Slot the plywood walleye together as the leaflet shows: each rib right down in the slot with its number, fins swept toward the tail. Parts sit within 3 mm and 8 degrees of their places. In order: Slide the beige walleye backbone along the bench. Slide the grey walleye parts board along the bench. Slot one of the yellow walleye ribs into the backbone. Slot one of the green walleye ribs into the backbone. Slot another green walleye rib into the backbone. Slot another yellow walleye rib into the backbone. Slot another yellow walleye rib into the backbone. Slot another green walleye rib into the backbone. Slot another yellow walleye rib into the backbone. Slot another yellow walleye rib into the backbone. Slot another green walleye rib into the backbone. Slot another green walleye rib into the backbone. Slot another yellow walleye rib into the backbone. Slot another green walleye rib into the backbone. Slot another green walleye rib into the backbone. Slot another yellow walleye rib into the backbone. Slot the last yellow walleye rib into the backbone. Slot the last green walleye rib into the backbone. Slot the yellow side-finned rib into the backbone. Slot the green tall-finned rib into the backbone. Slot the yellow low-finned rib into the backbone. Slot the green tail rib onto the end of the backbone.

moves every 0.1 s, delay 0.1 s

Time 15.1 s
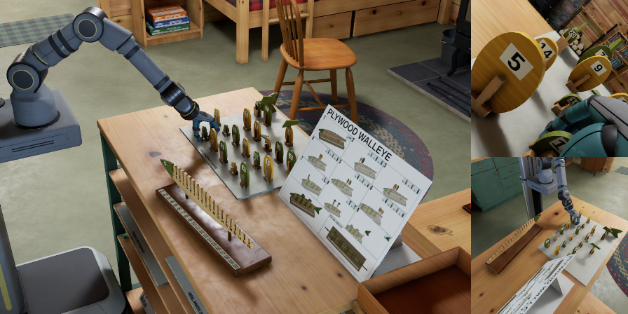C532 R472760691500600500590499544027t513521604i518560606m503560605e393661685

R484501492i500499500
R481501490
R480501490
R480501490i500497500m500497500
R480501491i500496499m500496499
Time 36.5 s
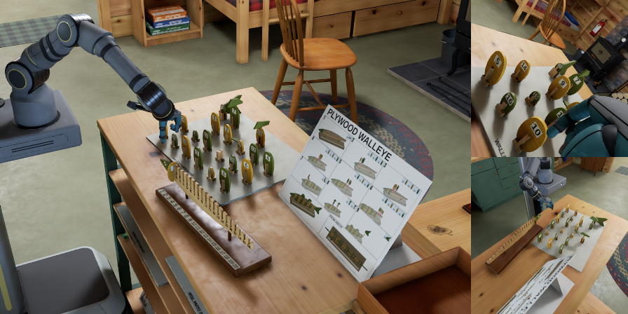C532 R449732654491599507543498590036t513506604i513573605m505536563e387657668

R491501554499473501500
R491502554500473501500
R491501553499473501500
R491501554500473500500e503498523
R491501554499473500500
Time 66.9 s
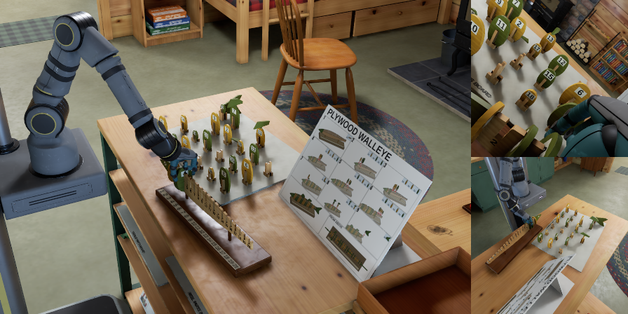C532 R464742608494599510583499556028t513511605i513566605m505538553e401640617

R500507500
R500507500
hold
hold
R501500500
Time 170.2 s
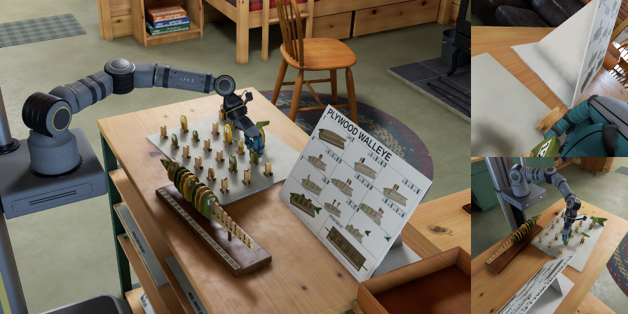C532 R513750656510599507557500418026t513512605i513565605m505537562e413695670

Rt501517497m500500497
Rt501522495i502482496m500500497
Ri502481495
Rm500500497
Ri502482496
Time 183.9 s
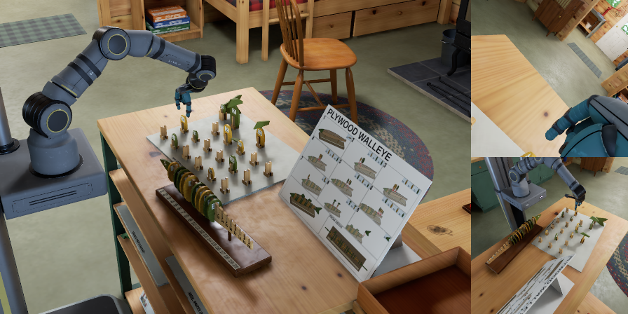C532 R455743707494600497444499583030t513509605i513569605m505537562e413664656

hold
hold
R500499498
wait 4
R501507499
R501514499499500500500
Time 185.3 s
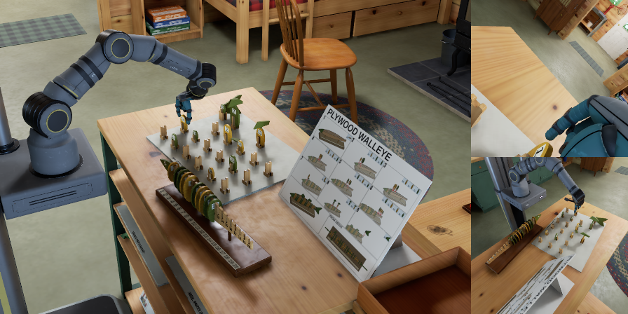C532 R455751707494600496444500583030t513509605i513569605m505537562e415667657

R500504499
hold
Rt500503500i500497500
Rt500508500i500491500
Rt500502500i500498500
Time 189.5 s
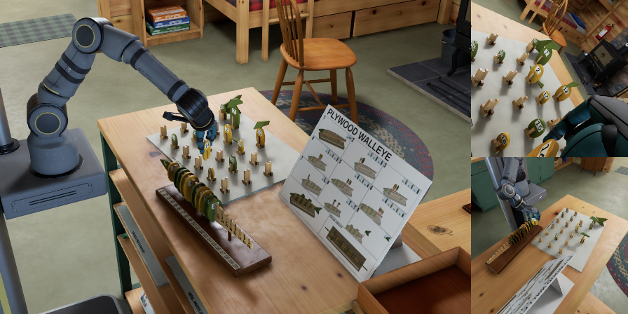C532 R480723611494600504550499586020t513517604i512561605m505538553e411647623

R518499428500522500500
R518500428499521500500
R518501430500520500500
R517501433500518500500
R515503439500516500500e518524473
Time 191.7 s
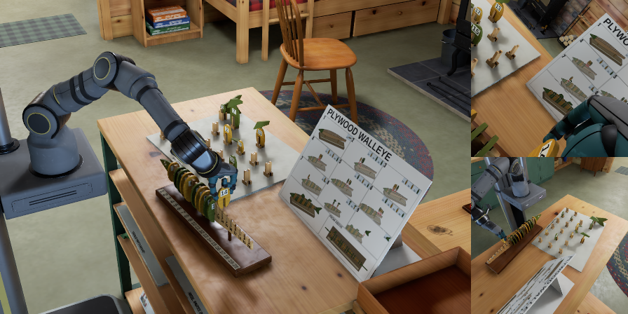C532 R491727567496600507582499557020t511517604i512561605m505538553e424662604

R500506501503503502500
R500507501t503519495
R500507501502502501500
R501507501
R501507501500501500500
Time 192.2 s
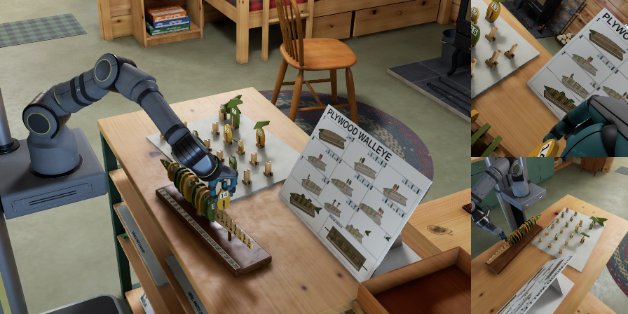C532 R491730567495599510584499554020t512517604i512561605m505538553e425663604

R501507500
R500507500
R500507500
R500507501
R500507501
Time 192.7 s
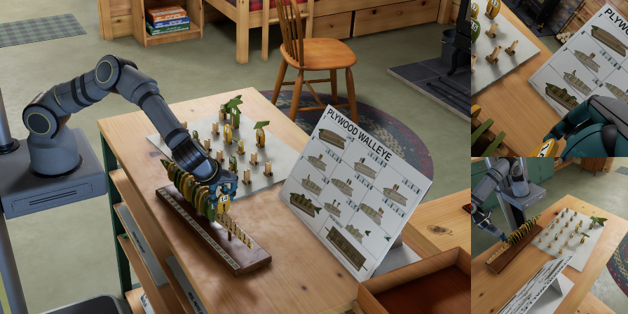C532 R491733567495599509584499554020t512517604i512561605m505538553e425664603

R500507501
R500507500
R500506500
R500506500
R501507501
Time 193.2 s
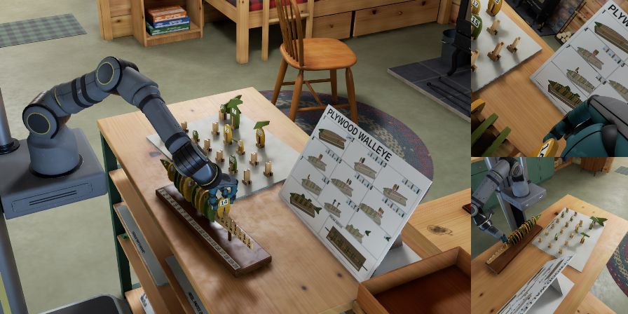C532 R491736567495599509584499554020t512517604i512561605m505538553e426665603

R500507501
R500507501
R500506501
R501505501
R501505500
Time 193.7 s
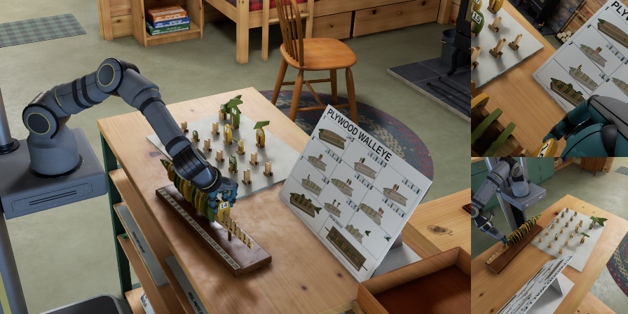C532 R491738567495599509584499554020t512516604i512561605m505538553e426666603

R501505500
R500506501
R500507501
R500507501
R501507501
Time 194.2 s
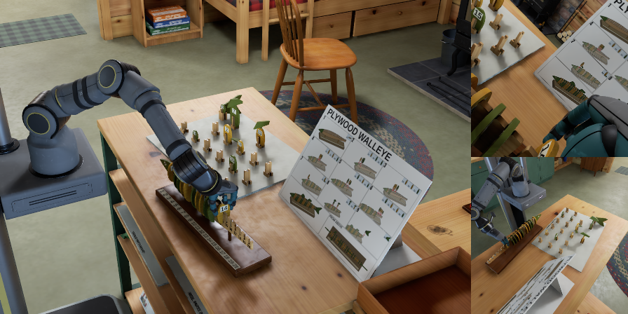C532 R491741567495599509584499554020t512516604i512561605m505538553e427667603

R501507501
R501507501
R500508501
R500508501
R500507501
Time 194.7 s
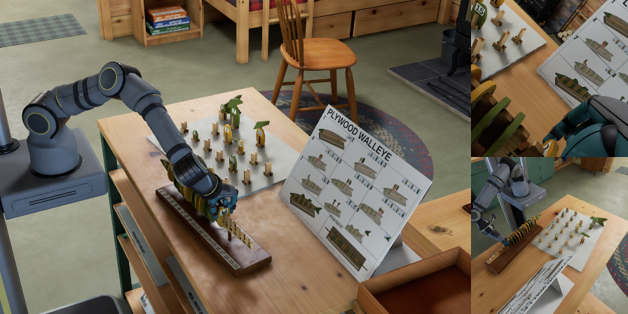C532 R491744567495599509584499554020t512516604i512560605m505538553e427668602

R501505501
hold
R500500501
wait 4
R501500500
Rt501520496i503482495
Rt501509498i502491498
Rt500499500i500501500
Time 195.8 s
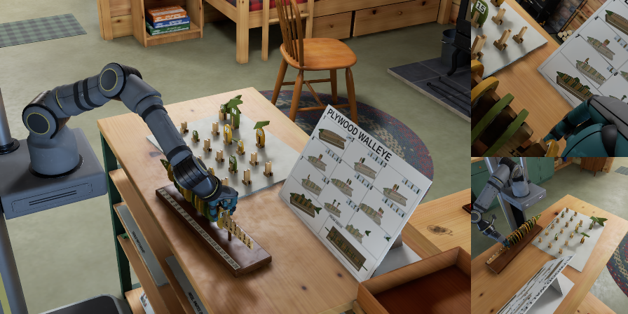C532 R491744567495599509584499554020t512516604i512560605m505538553e427668602

hold
Rt500499500i499502500
Rt500499500i500502500
Rt500497500i500503500
Rt500494500i500507500m500499504
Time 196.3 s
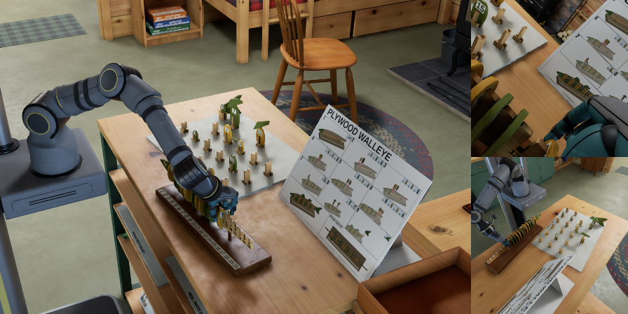C532 R491744567495599509584499554025t512512604i512563605m505538553e427668602

Rt501494500m500500505
Rt501498500i501505500m500500506
Ri501502500m500500505
Rm500500504
Rm500500503
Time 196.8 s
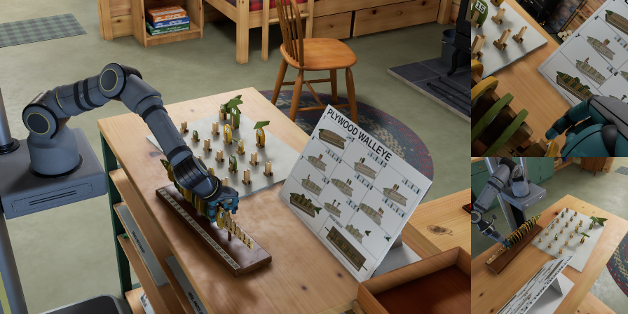C532 R491744567495599509584499554032t512509604i513570605m505537560e427668602

Rm500500502
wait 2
R500486501
R500473502500501500500t500502500i500498500
R501460511500506500500t500506500i500495500
R501459522500511500500t500502500i500498500
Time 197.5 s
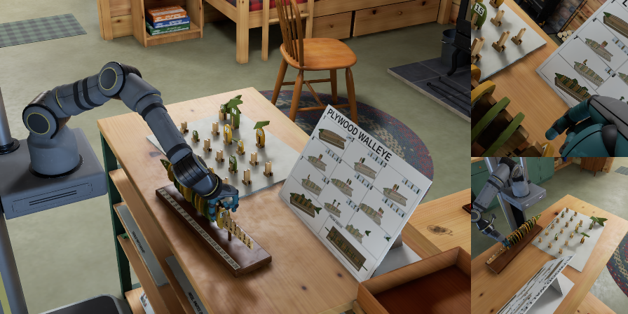C532 R492740568495599509584499554031t512510604i513569605m505537562e426665603

R503467536500518500500t500507500i500494500
R503479546500522501500t500499500i500501500
R504490551500525501500
R503497552499526501500e475474543
R503500551499526500500e475478541
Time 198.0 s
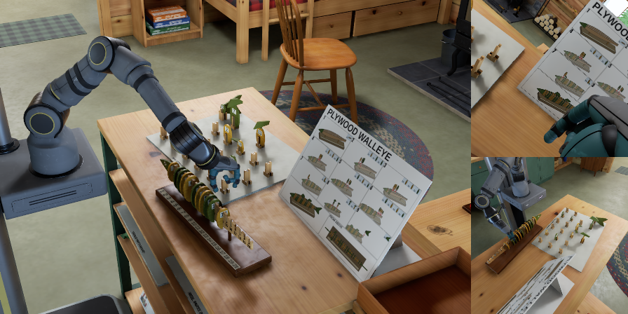C532 R493730583497599510595500530026t512512604i513567605m505537562e417651618

R502501550499526500500
R503501549500526500500
R503501548500527501500
R503502547500527501500
R503502547499526501500
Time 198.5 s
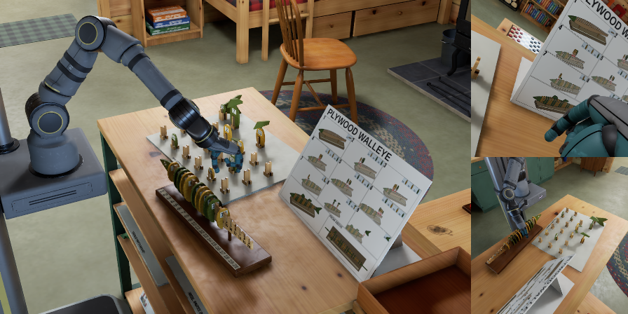C532 R494730602500600510600500494028t512512604i513567605m505537562e408646632

R504502546499526500500
R504501547499526500500
R504501547499527500500
R504500548499527500500e486545572
R504500549499527499500e485554569
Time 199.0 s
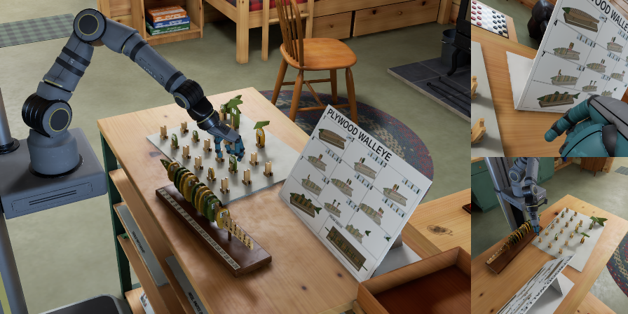C532 R495731620502600508592501460028t512512604i513567605m505537562e403654655

R504502550499527499500e486559561
R504508549499526499500e489560549
R504516546499525500500
R503525537500523500500
R502530527500521500500
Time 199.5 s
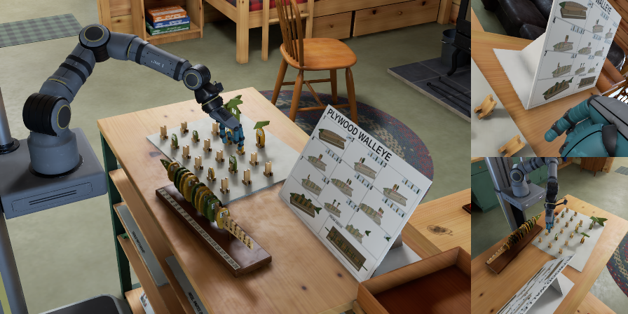C532 R497735641505600505570500428028t512512604i513567605m505537562e399676674

R501531517500517500500
R501528509500513500500
R501519503
R500510500500504500500
R500503499
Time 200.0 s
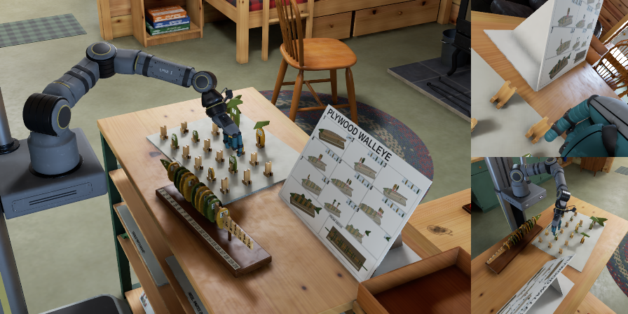C532 R497744645506600504557500418028t512512604i513567605m505537562e400686677

hold
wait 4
R501499498
hold
hold
hold
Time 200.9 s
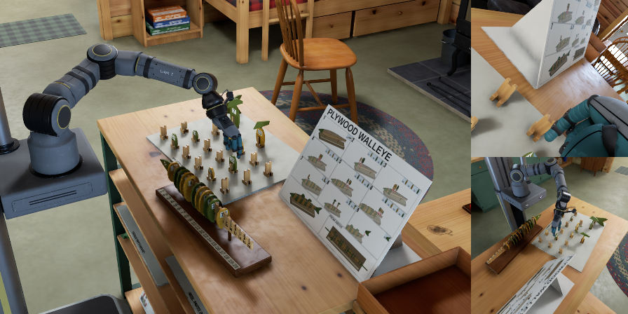C532 R497744645506600504556500417028t512512604i513567605m505537562e401686676

hold
R500507499
R500514499
R500520499500500501500
R500521499
R500518499
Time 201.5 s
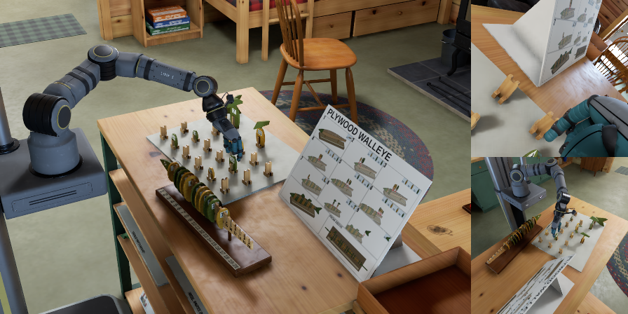C532 R497749645506600504556500417028t512512604i513567605m505537562e401688677

R500514500
R500509500
hold
hold
Rt500503500i500497500
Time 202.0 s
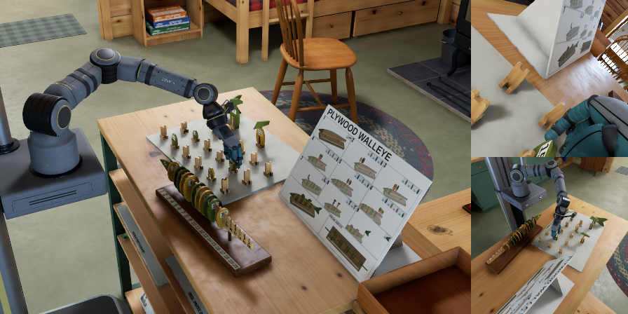C532 R497753645505600504556500417028t512512604i513567605m505537562e402690677

Rt500508500i500492500
Rt500502500i500498500
Rt501508499i501492499m500500499
Rt500499500i500496500m500500501
Ri500495500
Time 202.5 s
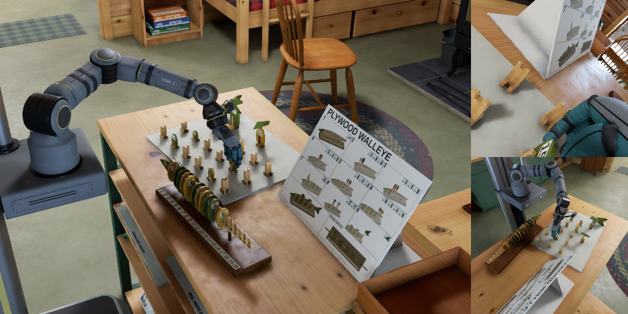C532 R497753645505600504556500417020t513516604i513561605m505537562e402690677

Rt500504500m500500501
Rt501513498i501490498m500500497
Rt502520495i502484495
Rt502519495i502483495
Rt502520495i503481494m500500497
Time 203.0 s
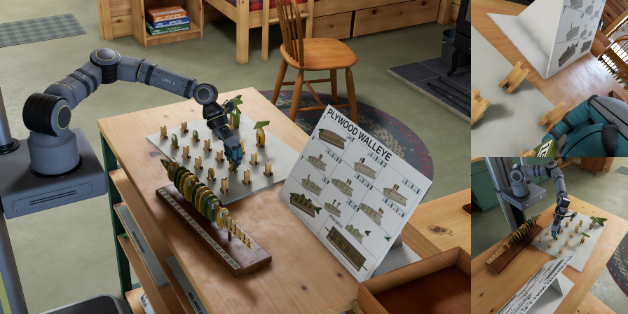C532 R497753645506600504556500417017t513518604i513559605m505537560e402690677

hold
Rm500500497
Rm500500497
hold
hold
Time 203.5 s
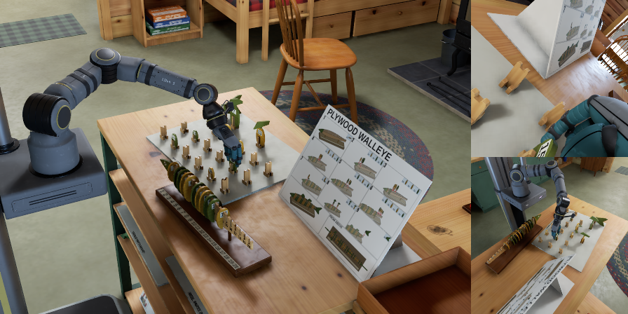C532 R497753645505600504556500417017t513518604i514559605m505537556e402690677

R501486500t502520495m500500498
R501471499501499500500e495489500
R501453498501494500500e493476498
R500443494500488500500m500501498
R499442485500482500500
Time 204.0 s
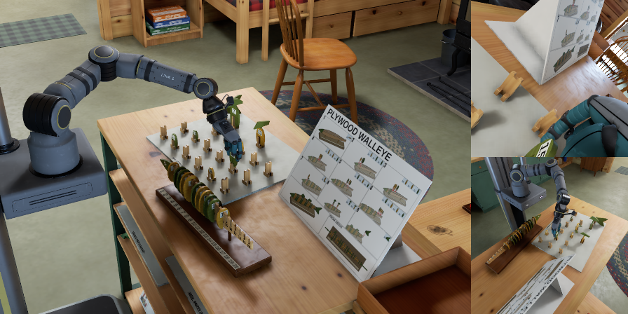C532 R497744645506600505559500419017t513518604i514559605m505537554e400684676

R499446475500478500500
R499458463500475500500
R499470454500474500500
R499483449500474500500
R498492446500474500500
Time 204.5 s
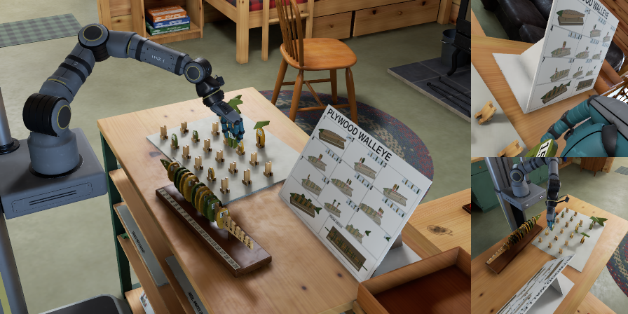C532 R497726631504600507583501444018t513518604i514559605m505538552e399662666

R498497447500474500500e512452440
R498499448500473499500e513459435
R499499449500473499500
R499499449500473499500
R499498449500473499500
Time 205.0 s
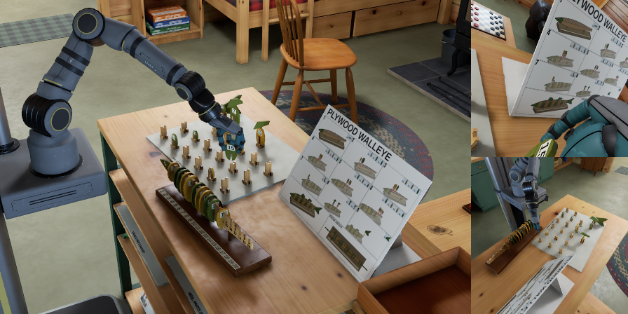C532 R496725613502600508596501473018t513518604i514559605m505538552e405647641

R499498449500473499500
R499498448500473499500t504520495
R499498448500473499500
R499499447500473499500
R499500446500473499500
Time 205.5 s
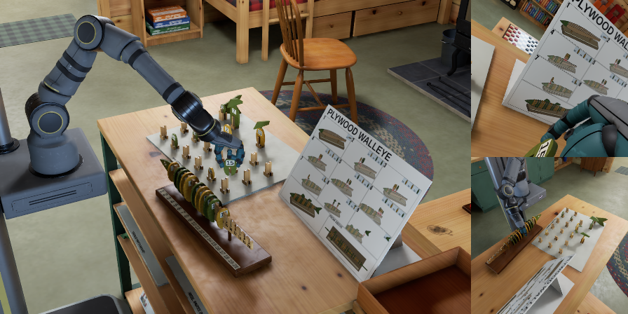C532 R495725593500600508600500509018t514518604i514559605m505538552e412648624

R499501445500474500500
R499501445501475500500e528532456
R498503448501477500500e525535456
R498506452501480500500
R498510463500484500500t501520495
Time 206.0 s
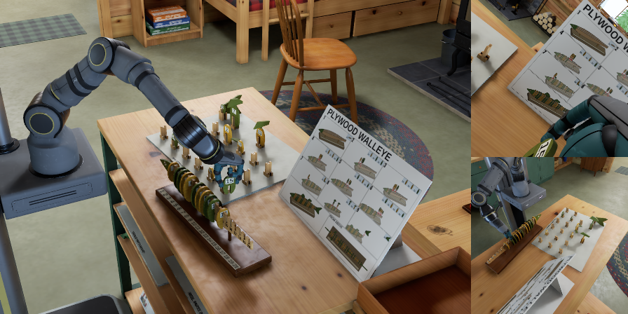C532 R495725571497600508591499542018t515518604i514559605m505538552e423659607

R499513474500488499500
R499511485500492499500
hold
hold
hold
